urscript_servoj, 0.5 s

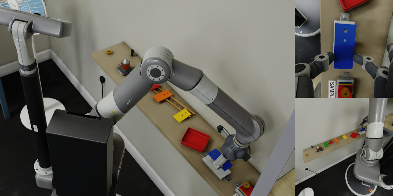R joints 68 28 -26 98 0 78 -81, 125 -520 953, 15 12 -98, 73 -69 3, 40, tips 0 -33 175, 30 101 174, 0 30 177, -30 101 174. Torso joints 691. Base. Camera -862 -267 2268, 69 6 -72, 17 -98 8
servoj([1.1831, 0.4834, -0.4457, 1.7057, -0.0008, 1.3583, -1.4110])
rq_move(189)
set_thumb([0.000, -0.033, 0.175])
set_index([0.030, 0.101, 0.174])
set_middle([0.000, 0.030, 0.177])
set_ring([-0.030, 0.101, 0.174])
set_torso([0.691])
set_base([0.000, 0.000, 0.0000])

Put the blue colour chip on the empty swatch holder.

servoj([1.1893, 0.4979, -0.4386, 1.7126, 0.0118, 1.3582, -1.4196])
rq_move(213)
set_thumb([0.000, -0.024, 0.174])
set_middle([0.000, 0.017, 0.174])
set_ring([-0.030, 0.100, 0.174])
set_base([0.000, 0.000, 0.0003])
